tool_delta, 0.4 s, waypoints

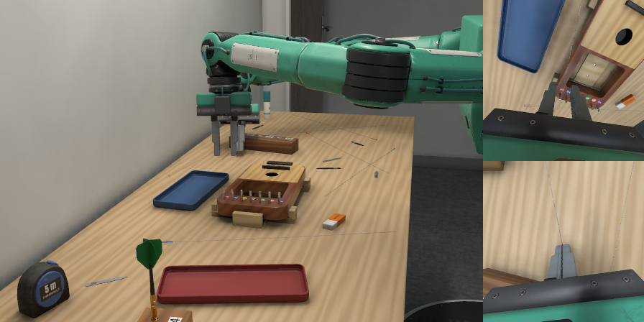R -16 440 1566, -3 88 -47, -100 0 7, 1. L -41 338 1189, 0 99 -17, 100 -1 -7, 24. Base. Camera 462, -1 29 96, 100 2 0

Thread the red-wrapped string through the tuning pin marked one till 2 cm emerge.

R500500500500500500499 L502500512500500500500 B500500500
